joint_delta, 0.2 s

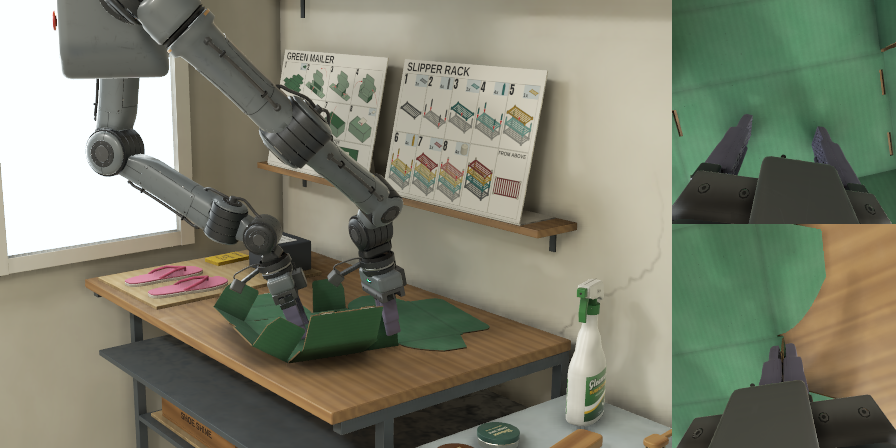R joints 45 3 -83 43 -41 -34 99, 506 -24 43, 21 4 -98, 19 -98 0, 6. L joints -12 7 -33 84 14 -50 10, 345 86 19, 35 -7 -94, -19 -98 0, 74. Torso joints 682. Base. Camera -10 -1869 695, 21 95 -23, 98 -22 0

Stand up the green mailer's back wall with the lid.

R498507499512496498502494 L498497497492503503501501 B500500500
